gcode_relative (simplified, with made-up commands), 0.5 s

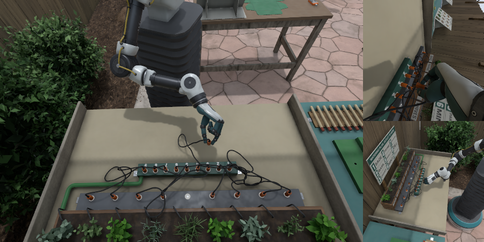R 421 -536 130, 15 -80 -57, 98 18 0, 3, tips 17 34 124, 16 59 125, 7 44 64, -10 42 57, -21 41 52. Base. Camera 490 -871 758, -27 50 -83, 91 42 -4

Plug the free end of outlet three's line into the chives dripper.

G91 G1 X11.0 Y-80.3 Z30.4 A-1.2 B-1.4 C-5.7 S0.0
M100 (thumb) -1.2 -0.3 -0.1
M100 (middle) -1.0 0.0 0.9
